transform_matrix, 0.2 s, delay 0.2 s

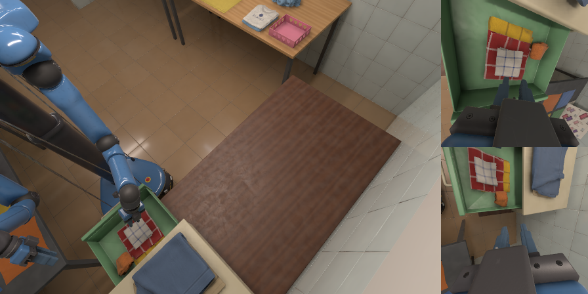R 526 -207 370, 51 15 -85, 83 17 53, 27. L 565 45 202, 5 -43 -90, 0 -90 43, 24. Base. Camera 991 300 1232, -36 24 -90, 70 71 -8
right matrix: -0.226 0.830 0.510 0.526 0.973 0.171 0.153 -0.207 0.040 0.531 -0.846 0.370; gripper: 0.027
left matrix: 0.999 0.000 0.049 0.565 0.021 -0.901 -0.432 0.045 0.044 0.433 -0.900 0.202; gripper: 0.024
base: 0.000 0.000 0.000

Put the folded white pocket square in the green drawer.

right matrix: -0.225 0.830 0.511 0.525 0.973 0.171 0.152 -0.207 0.039 0.532 -0.846 0.370; gripper: 0.092
left matrix: 0.985 0.004 0.171 0.556 0.072 -0.917 -0.393 0.061 0.155 0.399 -0.904 0.264; gripper: 0.088
